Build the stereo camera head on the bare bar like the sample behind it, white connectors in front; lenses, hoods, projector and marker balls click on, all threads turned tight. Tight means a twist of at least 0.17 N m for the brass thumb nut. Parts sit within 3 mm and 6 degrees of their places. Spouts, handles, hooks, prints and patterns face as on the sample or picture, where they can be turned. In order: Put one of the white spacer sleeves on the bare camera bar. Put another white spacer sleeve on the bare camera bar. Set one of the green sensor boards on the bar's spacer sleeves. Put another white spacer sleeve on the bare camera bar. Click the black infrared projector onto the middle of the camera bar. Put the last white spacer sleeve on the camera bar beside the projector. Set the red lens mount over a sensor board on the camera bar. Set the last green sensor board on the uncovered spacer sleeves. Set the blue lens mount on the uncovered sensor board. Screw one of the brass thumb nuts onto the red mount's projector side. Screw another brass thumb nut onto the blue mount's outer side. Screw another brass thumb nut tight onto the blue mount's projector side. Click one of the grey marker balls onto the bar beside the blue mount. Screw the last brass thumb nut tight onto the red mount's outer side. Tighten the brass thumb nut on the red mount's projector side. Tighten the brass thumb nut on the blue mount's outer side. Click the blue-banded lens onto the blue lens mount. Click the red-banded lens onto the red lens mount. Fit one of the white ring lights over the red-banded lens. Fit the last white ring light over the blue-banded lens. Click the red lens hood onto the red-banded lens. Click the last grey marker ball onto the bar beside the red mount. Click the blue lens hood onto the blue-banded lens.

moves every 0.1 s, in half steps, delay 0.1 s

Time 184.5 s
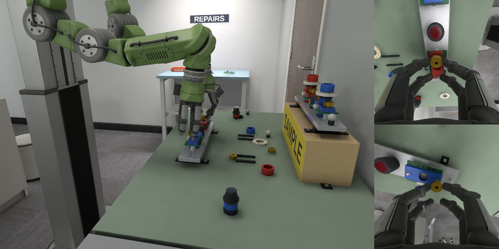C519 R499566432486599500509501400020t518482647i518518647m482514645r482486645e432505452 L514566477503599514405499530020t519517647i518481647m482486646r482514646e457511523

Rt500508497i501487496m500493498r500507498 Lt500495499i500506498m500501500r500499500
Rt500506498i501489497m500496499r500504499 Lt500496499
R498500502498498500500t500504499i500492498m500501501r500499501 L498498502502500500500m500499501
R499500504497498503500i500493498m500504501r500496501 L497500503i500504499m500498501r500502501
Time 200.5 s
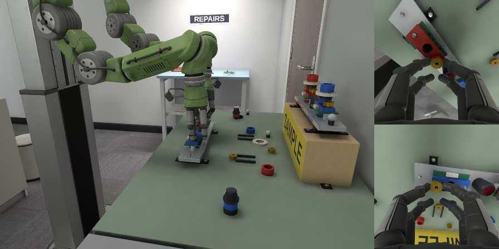C519 R507570431505600499529499596020t518482647i518518647m482515646r482485646e430521452 L509570472489599495542500409019t519517647i518482647m482489644r482510644e457507526

R489500488503620505500t500506498i500493498m500497499r500503499 L496498519500622500500t500494498m500499500r500501500
R486500491503620503500i500492498r500504499 L498498519500622500500
R482498494503622503500i500493498r500502499 L502500518500620500500
R481498496504622501500i499494498m500500499 L506500517500620500500t500493498i500509497m500501500r500499500
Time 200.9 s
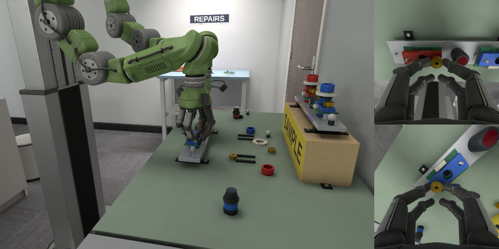C519 R505570428501600499588500548019t518483647i518518647m482512645r482488645e431521451 L508570475489599504465500406019t519517647i518482646m482489644r482511644e458503524

R480498500502620500500t501504498i499495498m500502500r500498500 L509498514500622500500t500492497i500510496m500503499r500498499
R480498504500620500500t501503499i499496499m500503501r500497501 L511498512500616500500t500494498i500508497m500502499
R482498510500622502500m500502501 L510498510500596500500t500498499i500502499m500499500r500501500
R484498512498616502500t500503499i500495498m500499500r500501500 L508498506500570500500t500501500i500499500
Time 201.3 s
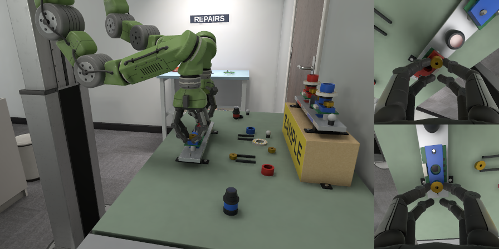C519 R501570428500600500592500461020t518483647i518519647m482514645r482487645e429523451 L511570477496599511407500464019t519517647i518482646m482491643r482509643e458500523

R489498513498596500500t500501499i500498499 L503500505500538500500t500502500i500499500m500497501r500503501
R492498510498570500500t500499500i500501500m500500499r500501499 L501500504t500502500i500498500m500496501r500504501
R495498507498538502500t500499500i500502500m500501500r500499500 L498498502500502500500t500502500i500498500m500496501
Rt500498500i500502500m500503500r500497500 Lt500503500i500497500m500496500r500504500
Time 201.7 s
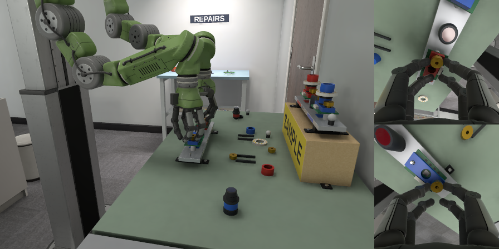C519 R499570430499600499552500414022t518482647i518520647m482513645r482488645e427524452 L512570478498599512401500488024t519520647i518480646m482487644r482513644e457499523

R498498502500502500500t500497500i500502500m500503500r500496500 Li500498500m500497500
Rt500497500i500503500m500504500r500496500 Lm500495501r500505501
R498498500i500502500m500504501r500495501e502502500 Lm500495502r500506502e503474497
Rm500505501r500495501 Lm500495502
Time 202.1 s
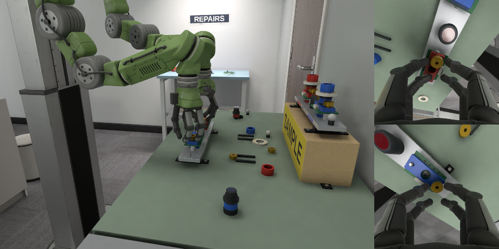C519 R499570430498600499550500413029t518478647i518523647m482517645r482483645e428524452 L512570478498599512401500488029t519523647i518478647m482481645r482518645e457497523

Rt500499500i500499500m500504501r500496501 Lr500504501
Rm500503501r500497501 Lm500498501
R498498502500494500500m500502501 L498498502500494500500
R502498498500470498500 L496498501500470500500m500499500
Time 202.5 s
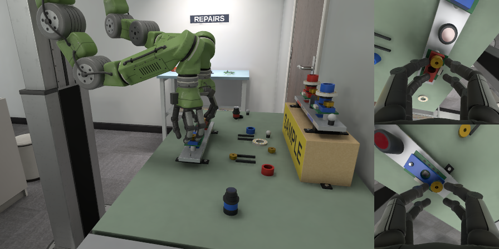C519 R499570430498600499551500414029t518478647i518522647m482521646r482479646e428524452 L512570478498599512401500486029t519523647i518478647m482478647r482522646e457496523

R503498495502442498500r500499500 L492496500500442498500
R508498492502412498500 L487496497500412498500
R513496493502390500500 L485498495500390500500
R515496495500380500500 L488496490500380500500
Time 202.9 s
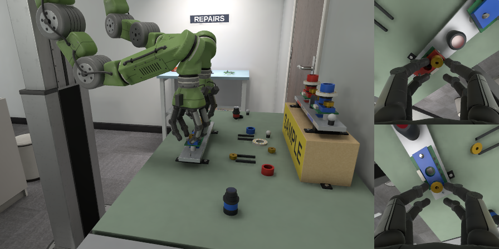C519 R501570429500600500585500448029t518477647i518522647m482522647r482478646e428524452 L510569477493599510419501441029t519523647i518478647m482478646r482522646e458497523

R516496498500380500500 L491498488500380500500
R515498503498380498500 L493498487498380500500
R516496507496378499500 L495498487498378500500
R513496511495378497500 L499498488500378500500
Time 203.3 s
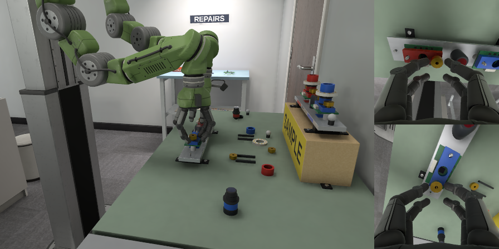C519 R505570428501600499590500544029t518477647i518522647m482522647r482478646e431521451 L508569473488599499506500400029t519523647i518478647m482478646r482522646e458503525

R510496516497380497500 L503498487500380500500
R508496517497380495500 L506498488500380500500
R506496517496378493500 L508498490500378500500
R500498518498378492500 L511498493500378500500
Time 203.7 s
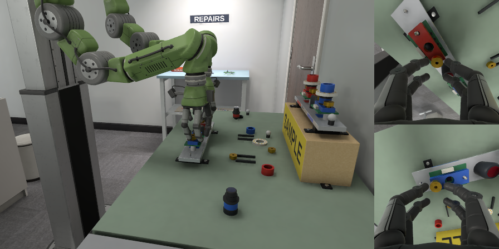C519 R507569431505600499533500594029t518477647i518522647m482522647r482478646e431521452 L510569470492599491574500433029t519523647i518478647m482478646r482522646e457506527

R496496517500380492500 L513498495500378500500
R491498516501380494500 L514498499500378500500
R489498515501378496500 L515498503500380500500
R489498513503378495500 L514500507500380500500
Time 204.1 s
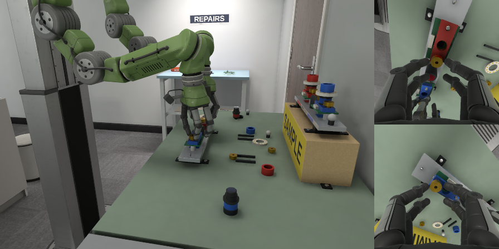C519 R506569435508599506438500578029t518477647i518522647m482522647r482478646e428520452 L513569469503599488596501527029t519523647i518478647m482478646r482522646e454511528

R486498511503380497500 L513500511500378498500
R483498508502380500500 L509500512500378498500
R483500506500380500500 L507500515500380500500
R482500502498378498500 L504498516500378500500
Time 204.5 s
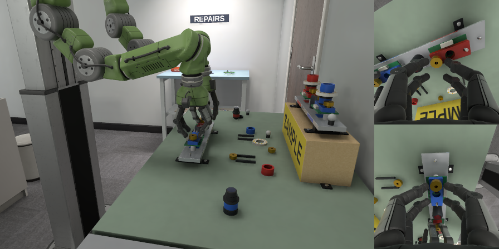C519 R503569437500599512400500501029t518477647i518522647m482522647r482478646e430517451 L516569472511599495540500592029t519523647i518478647m482478646r482522646e453513528

R483500498496378499500 L502498516500378500500
R485500495495378497500 L496500517500380500500
R484500493495380497500 L494500518500380500500
R487500489495380495500 L489500517500380500500
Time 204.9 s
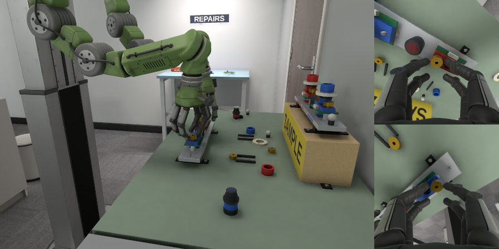C519 R500569435493600506436500423029t518477647i518522647m482522647r482478646e429514452 L516569475510599506454500589029t519523647i518478647m482478646r482522646e454513526

R489502488497384495500t500504500i500496500m500497500r500503500 L489500513500384498500t500496500i500503500m500503500r500498501
R493502489499402494500t500505500i500495500m500495500r500505500 L488502509500402498500t500494500i500505500m500505500r500496501
R496500493499434496500 L491500506500434500500
R498500500500492500500t500503499i500495498m500496499r500504499 L498500502500492500500t500497499i500504499m500504499r500496499
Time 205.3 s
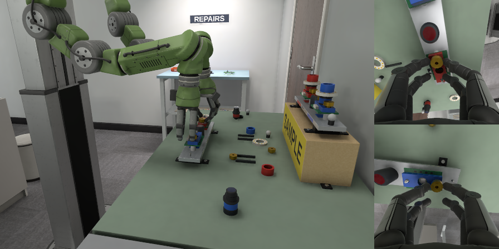C519 R498570432495600500501500400022t518482647i518519647m482518647r482482646e427513453 L514570477505599512407500538021t519518647i518481647m482482646r482519647e456513524

R500500508500546502500t500506498i500489496m500491497r500508497 L506498499500546500500t500494498i500509497m500508497r500491497
R503498514501586504500t500509496i500485494m500487495r500512495 L507498496498586500500t500491496i500513495m500511496r500488495
R506496517501606506500i500487495m500490496r500509496 L508498492498606500500i500511496m500508497r500491497
R510496516503614505500t500509497i500486496r500506499 L508498490500614500500e492496510
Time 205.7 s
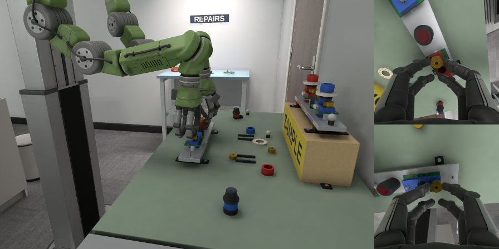C519 R499570435493600504450500413018t518483646i518517646m482507642r482492642e429514453 L516570476509599507439500579018t519517646i518482646m482491643r482509643e454514525

R511496512505614503500i500488496m500499500r500501500 L506498488500616500500t499494498i500510497m500500501r500500501e494494508
R512496510504616501500t500507498m500501501r500500501 L501498487500616500500i500508498m500498502r500503502e496496509
R512498506502616502500t500505498i500490497m500503501r500497501 L497498486500614500500t500495499i500507498m500497502r500504501e498498509
R513498503502616502500t500504499i500493498m500504502r500495502 L493498487500616500500t500496499i500506498m500496501r500504501
